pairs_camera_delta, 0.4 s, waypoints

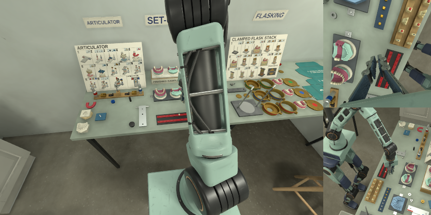R 135 -50 780, 0 61 79, 60 63 -49, 8. Base. Camera 675, 0 -61 -79

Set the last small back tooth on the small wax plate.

position x=-7 y=-80 z=+61 rotation rx=+0.2 ry=-21.4 rz=-27.3 grip=+1 | base forward=+0 left=+0 turn_left=+0.0
